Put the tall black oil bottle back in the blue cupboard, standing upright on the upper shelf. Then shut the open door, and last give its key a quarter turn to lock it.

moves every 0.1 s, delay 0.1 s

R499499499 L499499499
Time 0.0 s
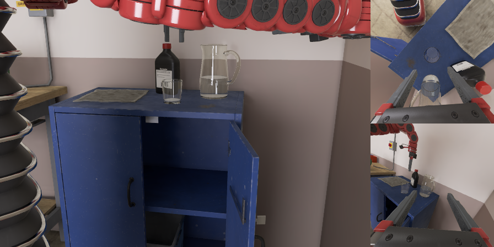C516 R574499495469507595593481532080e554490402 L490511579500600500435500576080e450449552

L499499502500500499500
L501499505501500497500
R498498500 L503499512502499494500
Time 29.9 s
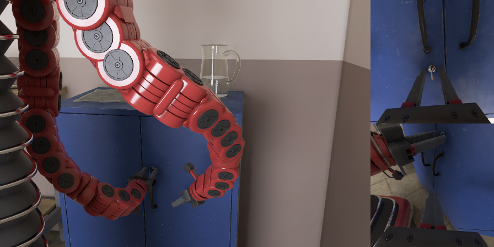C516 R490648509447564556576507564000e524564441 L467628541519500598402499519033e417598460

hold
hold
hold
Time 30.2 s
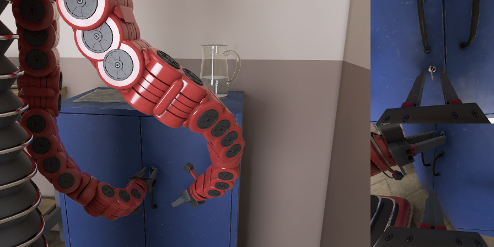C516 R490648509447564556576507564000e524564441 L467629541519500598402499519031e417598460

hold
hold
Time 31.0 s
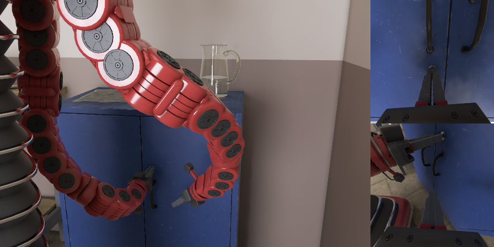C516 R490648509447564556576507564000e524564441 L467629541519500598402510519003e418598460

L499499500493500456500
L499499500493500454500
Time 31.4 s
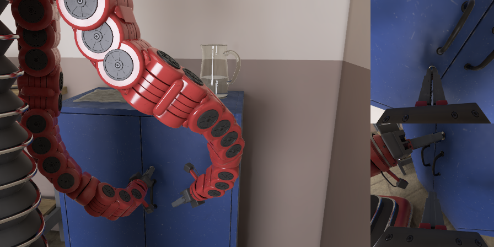C516 R490648509447564556576507564000e524564441 L467629541519500598423562515003e417598461

L499499500493500454500
L499499500493500453500
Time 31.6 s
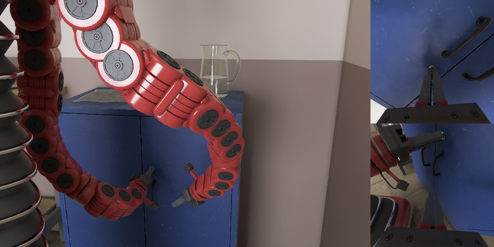C516 R490648509447564556576507564000e524564441 L467629541519500598444582511003e417598462

L499499500493500456500
L499499500494500460500
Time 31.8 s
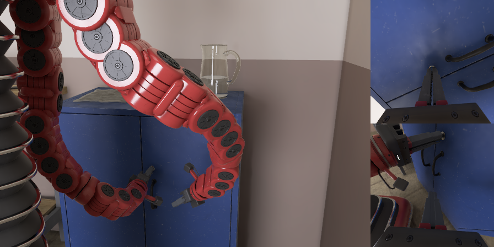C516 R490648509447564556576507564000e524564441 L467629541518500598469595506003e417598462

L499499500495500468500
L499499500496500477500
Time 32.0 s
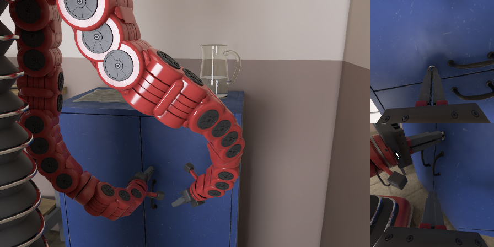C516 R490648509447564556576507564000e524564441 L467629541518500598489599502003e417598463

L499499500498500486500
L499499500499500492500
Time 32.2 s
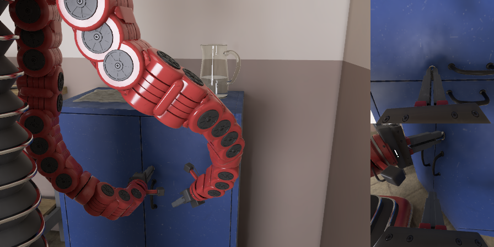C516 R490648509447564556576507564000e524564441 L467629541518500598510599498004e416598463

hold
hold
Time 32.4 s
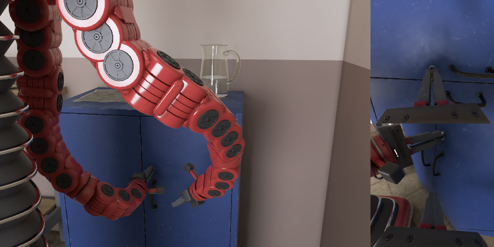C516 R490648509447564556576507564000e524564441 L467629541519500598515599497005e416598463

hold
L499499499500500499524
hold
L499499498
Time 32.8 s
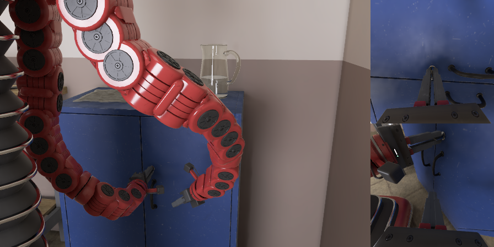C516 R490648509447564556576507564000e524564441 L467629541519500598516599497005e416598463

L499499498500500498529
L499499497
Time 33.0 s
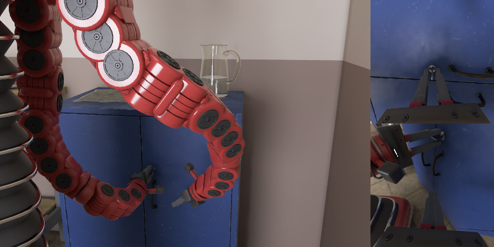C516 R490648509447564556576507564000e524564441 L467629541518500598516599497022e416598463

L499499494500500499506
L497499487
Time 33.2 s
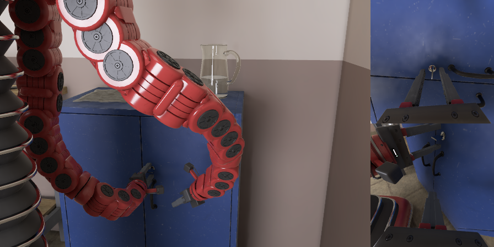C516 R490648509447564556576507564000e524564441 L467629541518500598517599497036e416598462

L496499479500500500516
L495499471
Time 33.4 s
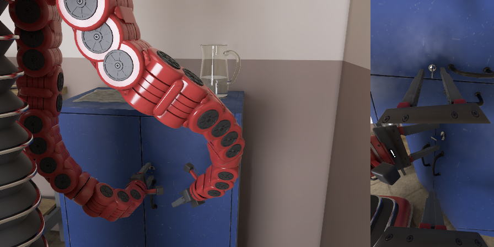C516 R490648509447564556576507564000e524564441 L467629540518500598517598497042e416598461

L494498465500500500524
L493499461
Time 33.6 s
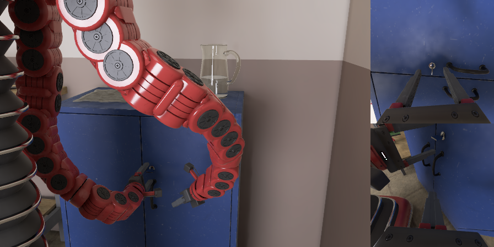C516 R490648509447564556576507564000e524564441 L466629534519500598517599497058e415598458

L493498461
L495499466
